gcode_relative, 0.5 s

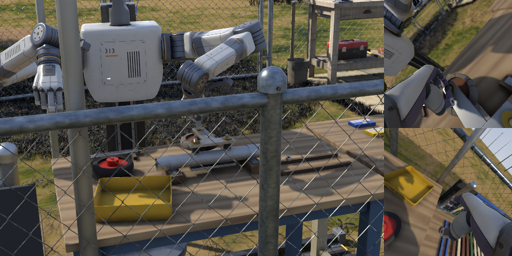R 604 -209 222, 0 0 -100, 100 -1 0, 48, tips 15 15 124, 24 78 125, 6 79 125, -10 40 66, -21 39 60. L 467 208 102, 0 0 -100, 99 -16 0, 5, tips 18 -32 106, 18 -61 107, 6 -43 71, -10 -40 63, -21 -39 56. Base. Camera 2090 -86 651, -94 16 -31, 17 98 -2

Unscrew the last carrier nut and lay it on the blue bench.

T1 G91 G1 X0.0 Y0.0 Z0.0 A0.0 B0.0 C0.0 S48.6
T2 G91 G1 X2.3 Y1.8 Z0.3 A0.1 B0.2 C59.3 S0.0
T2 M100 (middle) 0.1 -0.1 -4.6
T2 M100 (ring) 0.2 -0.8 -3.9
T2 M100 (little) -0.7 -0.2 -2.5
